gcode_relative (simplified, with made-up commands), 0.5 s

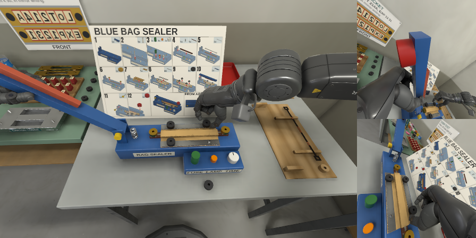R 451 -116 88, 0 0 -100, 66 75 0, 17, tips 15 25 124, 16 70 125, 6 44 74, -10 41 66, -22 39 59. L 432 269 243, -3 -98 -17, -100 3 0, 16, tips 16 -24 124, 15 -66 126, 6 -45 62, -10 -43 55, -22 -41 51. Base. Head -4 40. Camera 166 -5 447, 64 -5 -77, -7 -100 1

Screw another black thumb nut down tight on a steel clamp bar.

T1 G91 G1 X-0.1 Y0.2 Z-0.5 A-0.1 B-0.1 C0.2 S11.2
T1 M100 (thumb) -0.2 3.9 0.6
T1 M100 (index) 0.2 -4.7 0.0
T2 G91 G1 X0.0 Y0.0 Z0.0 A0.0 B0.0 C0.0 S1.1
